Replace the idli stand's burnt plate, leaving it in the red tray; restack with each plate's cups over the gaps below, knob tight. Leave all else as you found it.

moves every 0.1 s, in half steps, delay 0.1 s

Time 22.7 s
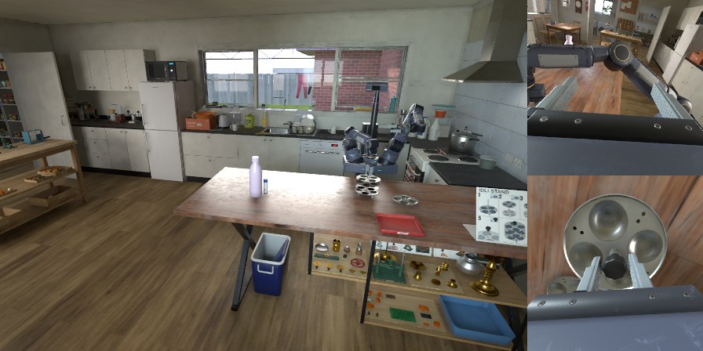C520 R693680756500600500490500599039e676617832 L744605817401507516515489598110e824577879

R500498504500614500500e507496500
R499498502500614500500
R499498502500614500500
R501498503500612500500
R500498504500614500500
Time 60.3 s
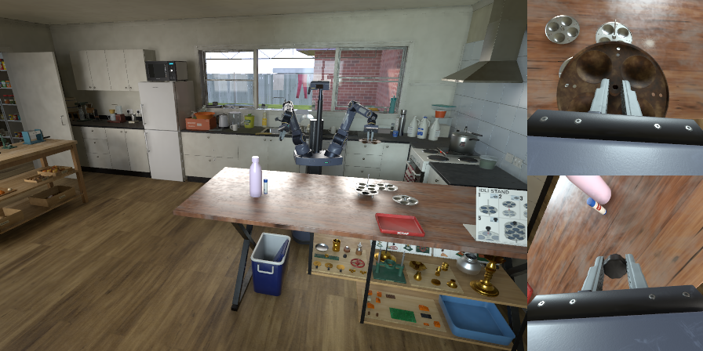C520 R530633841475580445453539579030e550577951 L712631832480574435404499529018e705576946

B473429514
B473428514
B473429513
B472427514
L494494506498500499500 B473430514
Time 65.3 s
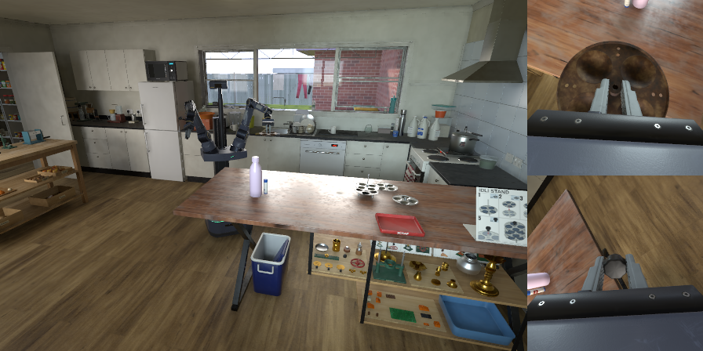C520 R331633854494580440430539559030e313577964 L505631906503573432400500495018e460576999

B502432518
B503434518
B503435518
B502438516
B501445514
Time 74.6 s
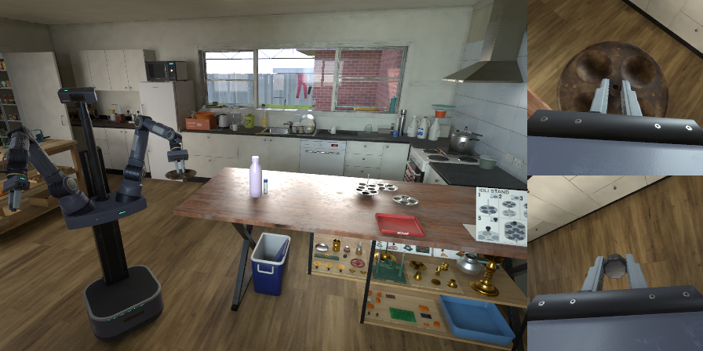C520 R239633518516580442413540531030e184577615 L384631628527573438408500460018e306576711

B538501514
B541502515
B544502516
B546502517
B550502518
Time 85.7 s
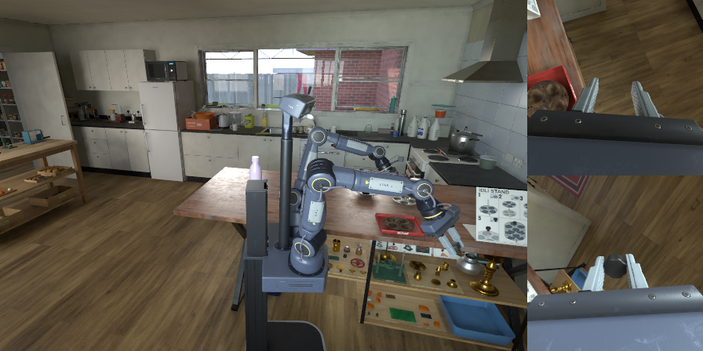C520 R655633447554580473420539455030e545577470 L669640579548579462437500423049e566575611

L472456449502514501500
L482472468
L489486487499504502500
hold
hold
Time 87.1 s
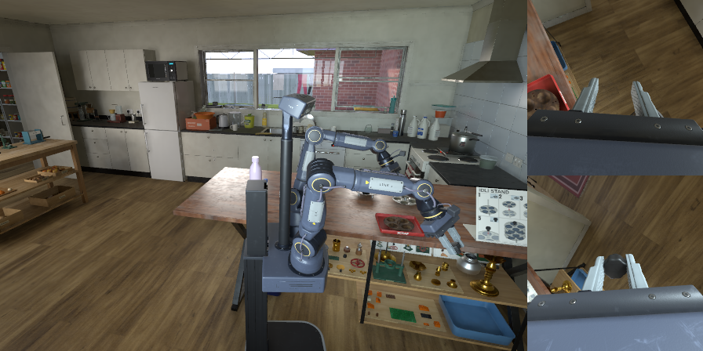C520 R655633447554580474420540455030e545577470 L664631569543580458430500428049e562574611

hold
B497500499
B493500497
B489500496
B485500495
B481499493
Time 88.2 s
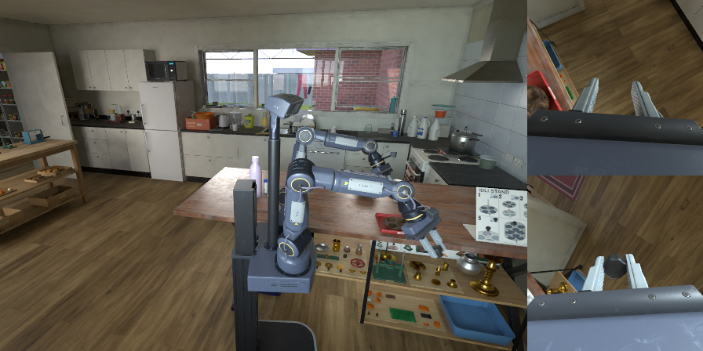C520 R635633443553580471418539458030e527577470 L649631564541580456427500431049e549574610

B460499485
B457500484
B455500483
B451500482
B448499481
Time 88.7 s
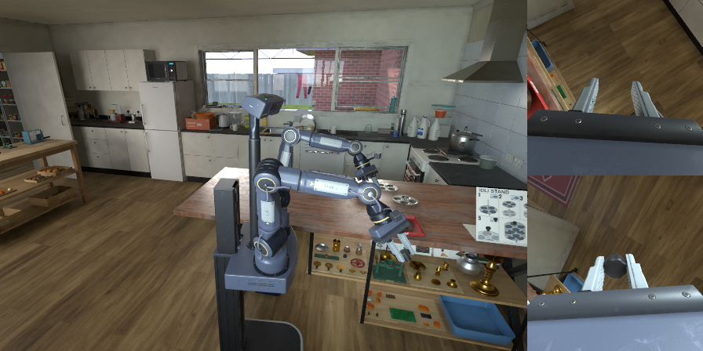C520 R607633437551580468416540463030e500577471 L628631558539580454424500436049e531574609

B447499480
B444500479
B440500478
B438500477
B435500476
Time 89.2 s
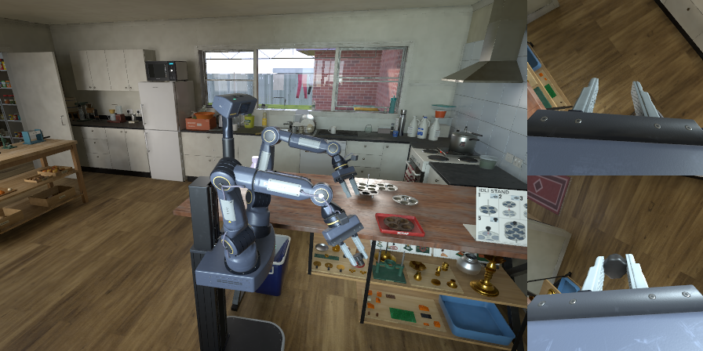C520 R568633432549580465413540470030e464577474 L598631551535580451419500442049e505574609

B435500476
B432500475
B430500474
B429500473
B427500473
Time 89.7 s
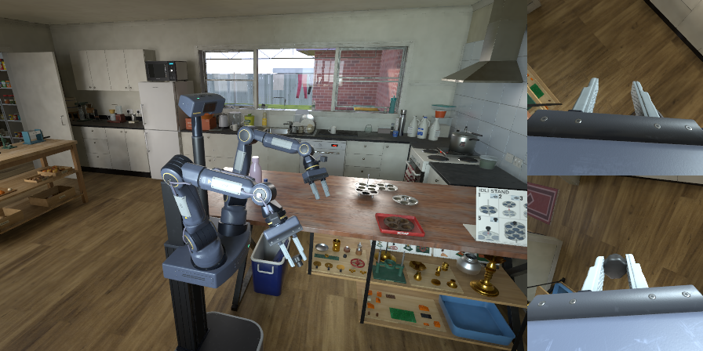C520 R521633431545580460411540478030e421577482 L562631546530580448414500449049e475574613

B426500473
B425500472
B425500472
B426500472
B425500472
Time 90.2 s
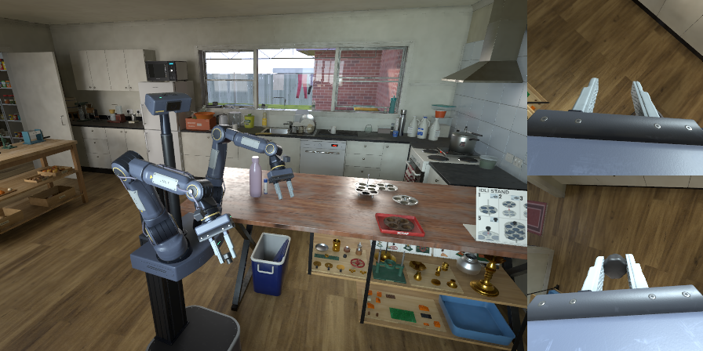C520 R467633434541580456409540487030e374577496 L520631545525580445409500459049e441574620

B423500472
B423500472
B424501471
B423501471
B424500472
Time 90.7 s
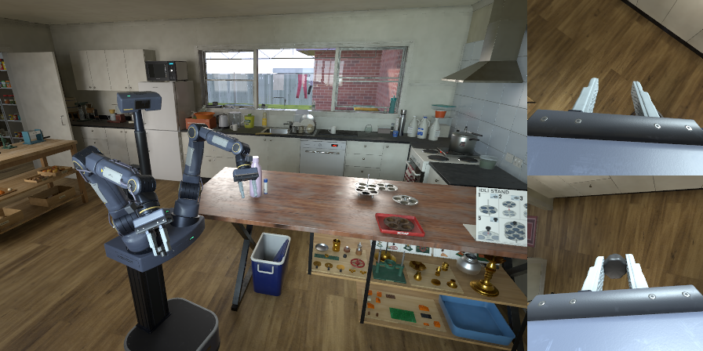C520 R414633443536580452408540497030e328577515 L479631547519580443405500469049e408574631

B425500472
B427500473
B428500473
B427500473
B431500474
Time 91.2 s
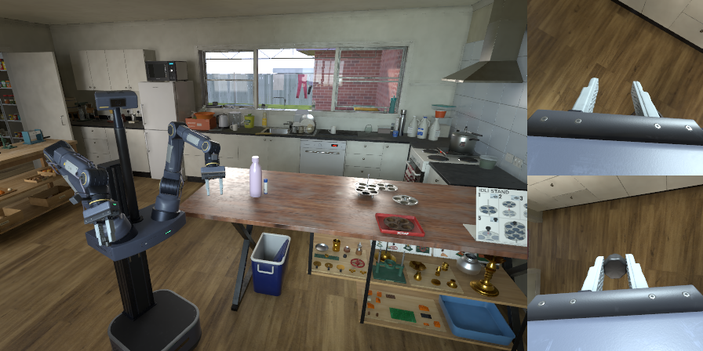C520 R363633458530580448408539507030e284577538 L438632554512580442402500479049e376574645

B432500475
B435500476
B435500476
B438500477
B440500477
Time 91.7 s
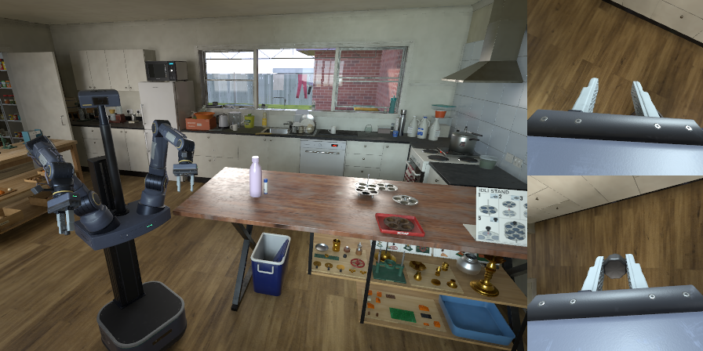C520 R318633476525580445410540516030e248577563 L402631565507580440401500488049e350574661

B441500478
B446500480
B447499481
B450499481
B454500483
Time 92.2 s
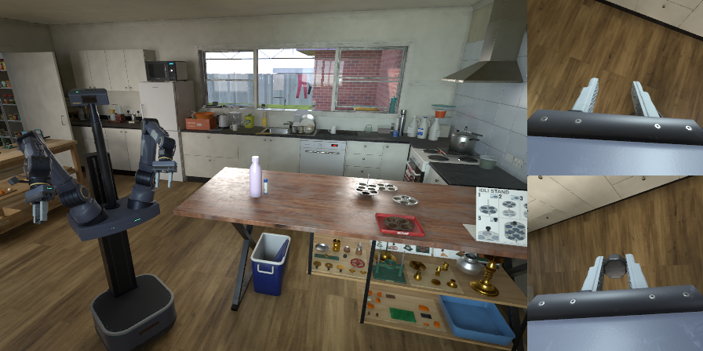C520 R282633494521580443411539523030e218577586 L373632576502580440400500496049e328574676

B456500484
B459500485
B463500486
B466499487
B470499489
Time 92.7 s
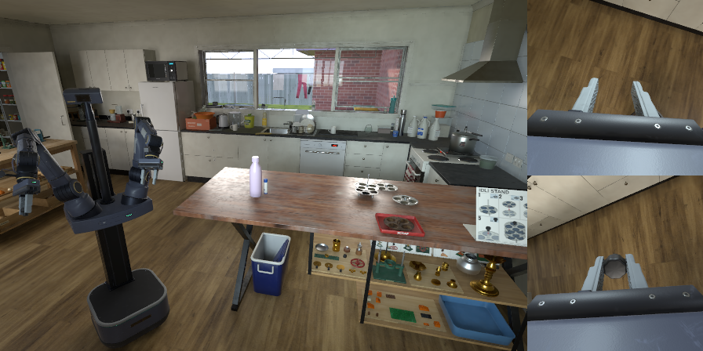C520 R255633510517580442413540528030e198577606 L351631586498580440400500502049e312574688

B473500490
B476500491
B480500492
B484500494
B488500495
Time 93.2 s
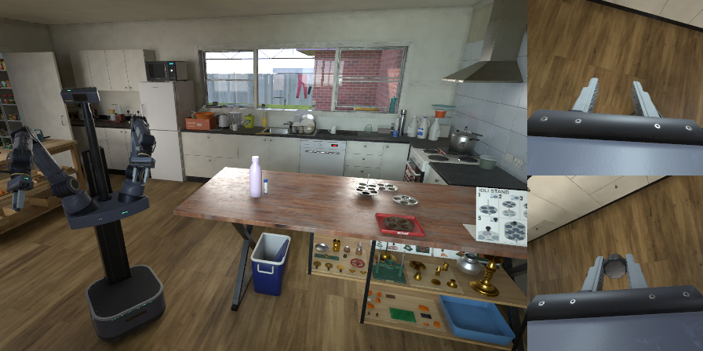C520 R240633520515580442414540531030e186577618 L338631593496580440400500506049e304574696

B491499497
B495500498
hold
hold
hold
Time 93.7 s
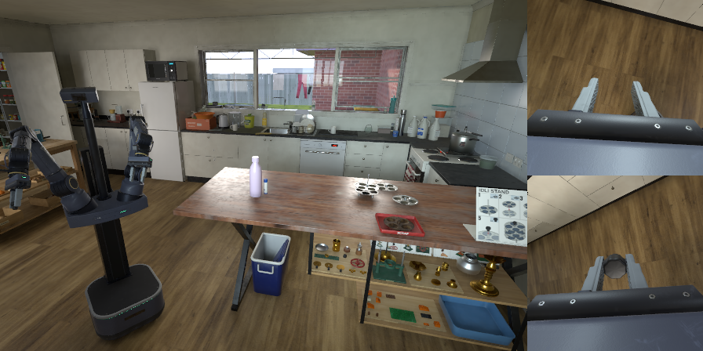C520 R235633523515580441414540532030e183577622 L335631595496580440400500507049e301574699

hold
hold
hold
B498502500
B496505499
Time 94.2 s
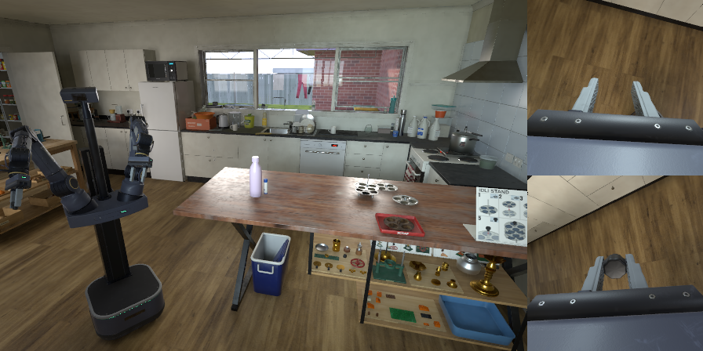C520 R235633523515580441414540532030e183577622 L335631595496580440400500507049e301574699

B493509499
B490512499
B487515498
B485518498
B483520498
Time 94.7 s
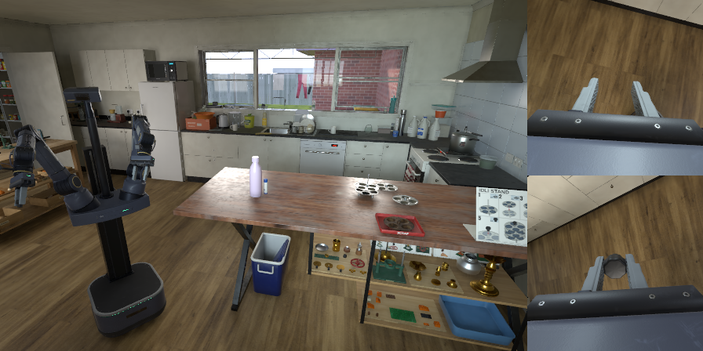C520 R236633530514580441414540533030e184577629 L336631601495580440400500508049e302574705

B481523497
B478527496
B476529496
B474532497
B472534496
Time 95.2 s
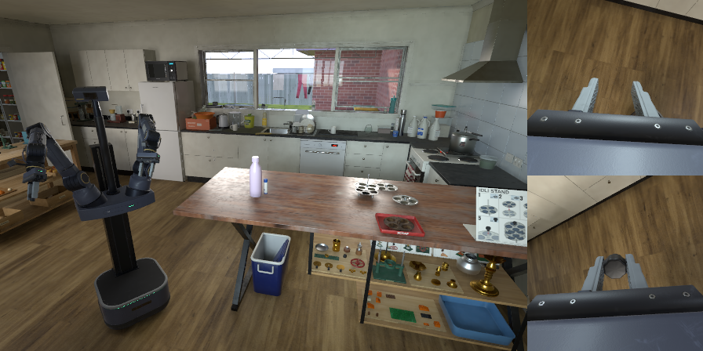C520 R238633547514580441415540534030e186577646 L338631617495580440400500509049e306574721

B470537495
B468539495
B466542495
B463544495
B462546495
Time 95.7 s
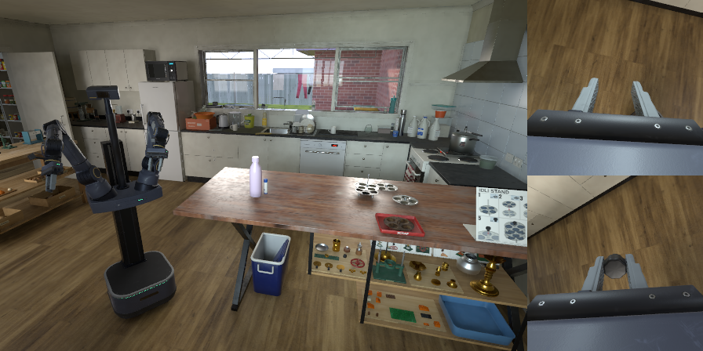C520 R240633572513580441415540535030e191577673 L342631641494580440401500511049e312574746

B461548495
B459550494
B458551494
B457552494
B456553493
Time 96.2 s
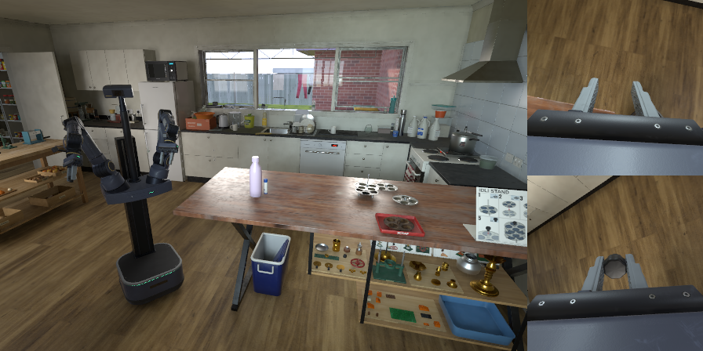C520 R245633606511580441416540537030e198577708 L348631672492580441401500513049e320574778

B455554493
B454556493
B453558493
B453559493
B453558493
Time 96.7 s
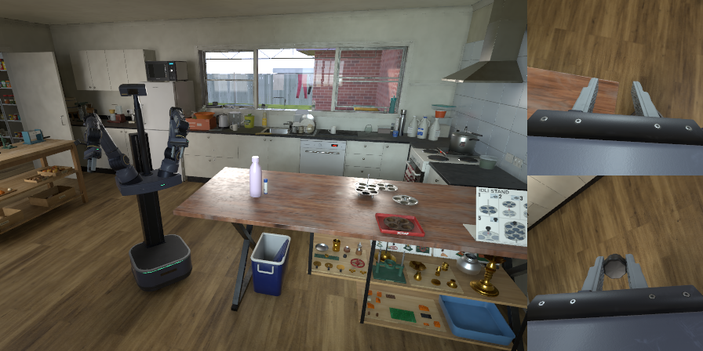C520 R251633644510580441417540539030e206577747 L356631707491580441401500515049e331574814

R500500500 L500500500 B452558493
B452558493
B452558493
B452559493
B451559493
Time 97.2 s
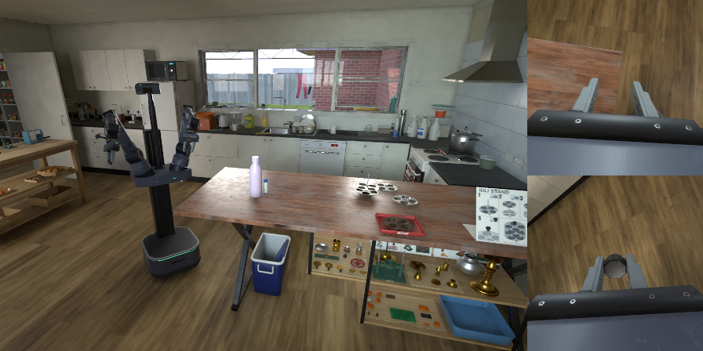C520 R258633684508580440418540541030e216577787 L365631744489580441402500518049e342574851

B452558493
B453557494
B453557494
B455556493
B456554493
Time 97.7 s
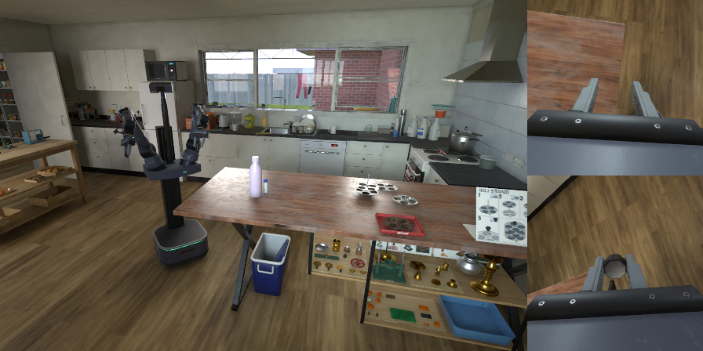C520 R267633723507580440419539543030e227577828 L375632781488580441402500520049e355574888

B456553494
B458551494
B459550494
B460549494
B462547494
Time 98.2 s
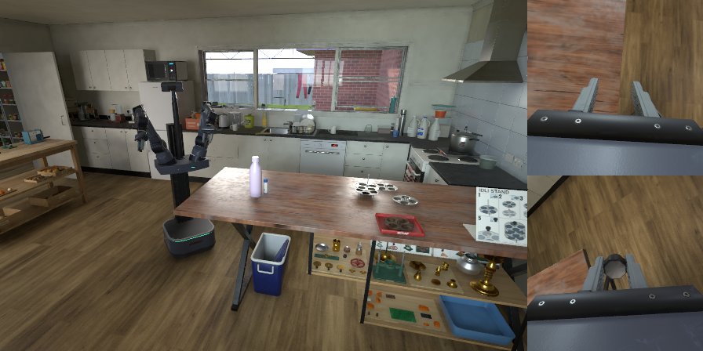C520 R275633758505580440420540545030e238577864 L384631814486580442403500523049e367574921

B464545495
B466541495
B467539495
B468538495
B471536496
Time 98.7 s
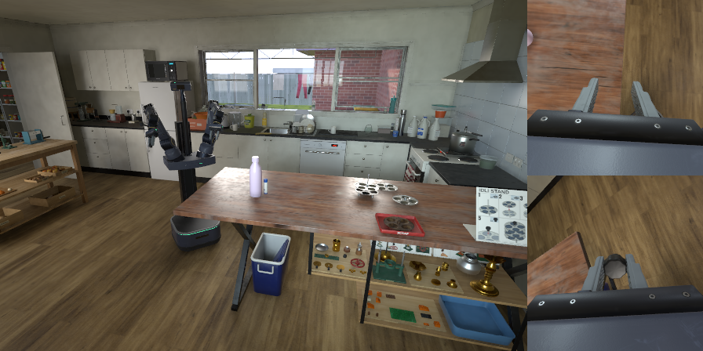C520 R283633787504580440421539547030e248577894 L393632840485580442403500525049e378574949

B474532497
B475530497
B477527496
B480524497
B482522497
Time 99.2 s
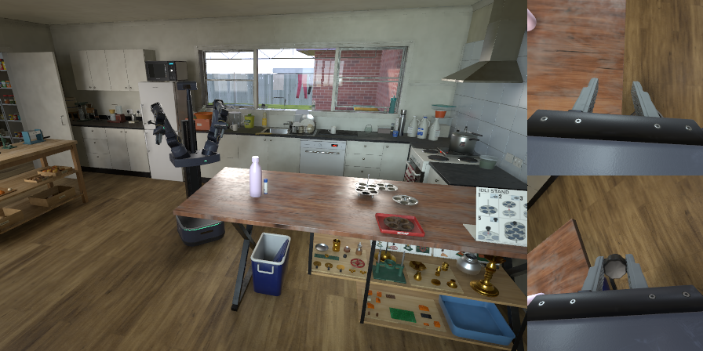C520 R289633809503580440422540548030e255577915 L400631861484580442403500526049e386574969

B485518498
B488515498
B490512499
B493509499
B495506499
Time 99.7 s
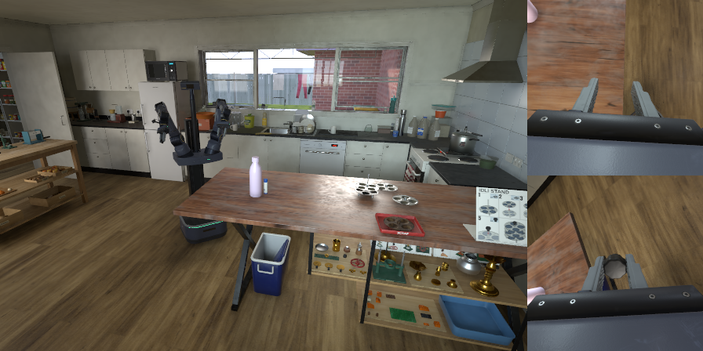C520 R292633820503580440422540549030e260577927 L404631871484580442404500527049e391574980

hold
hold
hold
hold
hold
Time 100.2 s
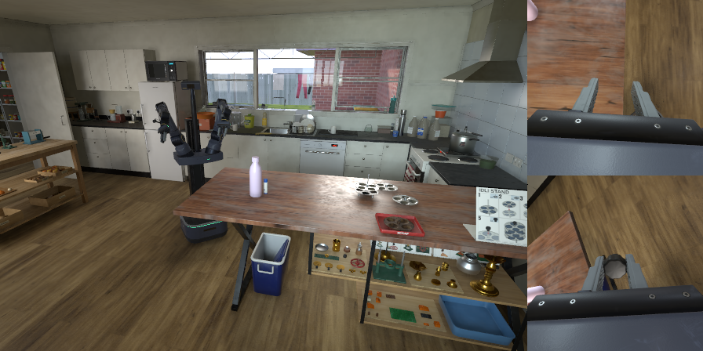C520 R292633822503580440422540549030e260577929 L404631873484580442404500527049e392574981

hold
B500503499
B500511496
B499521493
B499532490
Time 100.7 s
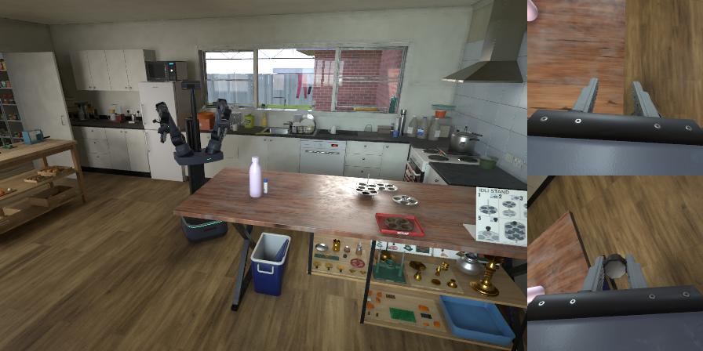C520 R293633823503580440423540549030e262577931 L404631873484580442404500527049e393574982

B498541488
B498549485
B498555483
B499559481
B499564480
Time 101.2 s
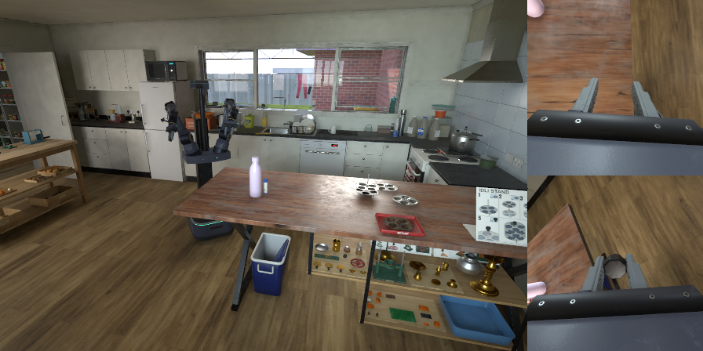C520 R306633837499580440425540553030e280577945 L420631881481580443405500532049e414574990

B498566479
B498567479
B499567479
B499564480
B498561481
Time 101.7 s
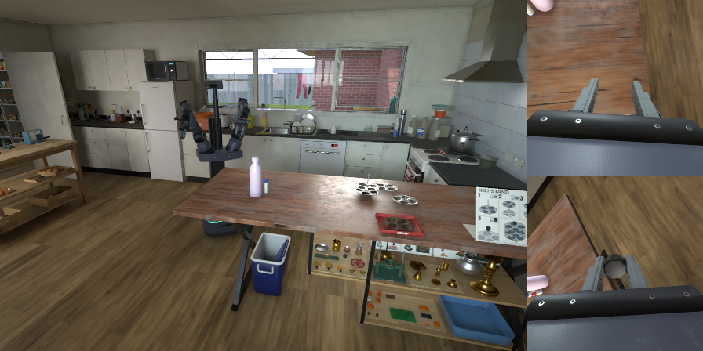C520 R326633855495580440429540559030e309577966 L444631890476580445408500540049e446574999

B498555482
B499548484
B499540488
B499532491
B499523493
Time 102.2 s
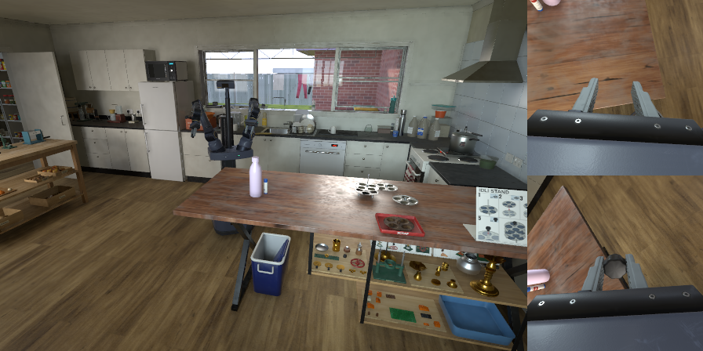C520 R344633869491580440433539563030e333577980 L463631897473580446411500545049e472574999

B499511496
hold
hold
hold
hold
